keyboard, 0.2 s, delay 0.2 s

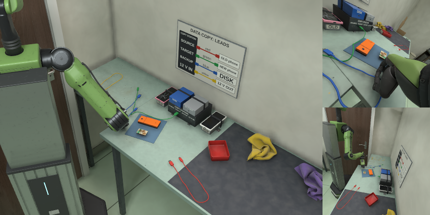R -205 1301 1369, 7 99 8, 91 -3 -42, 0, tips 17 41 105, 20 50 107, 7 45 65, -10 42 58. Base. Camera 1305, 1 65 76, 100 -1 0

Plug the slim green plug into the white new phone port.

> z7 thumb 0 0 -1 middle 1 0 1 ring 0 0 1
